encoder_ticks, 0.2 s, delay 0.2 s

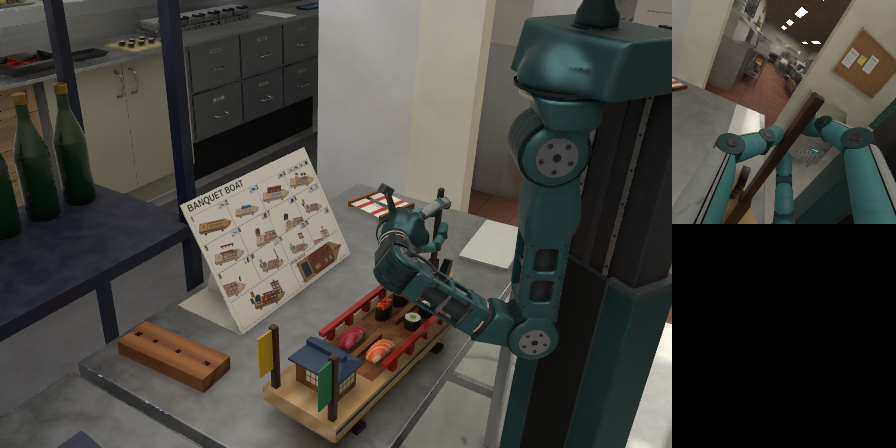R joints 30 -10 132 -89 -89 149, 77 -258 260, -93 -37 -1, -37 93 1, 26, tips 0 -9 153, 24 14 153, -23 13 153. Torso joints 664. Base. Camera 790 665 831, -41 -79 -46, -89 45 2
2391,1931,3548,1040,1035,3738,26,0,-9,153,24,14,153,-23,13,153,664,0,0,2048

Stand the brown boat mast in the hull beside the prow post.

2391,1923,3530,1040,1036,3763,10,0,-4,150,23,13,153,-22,13,152,664,0,0,2048
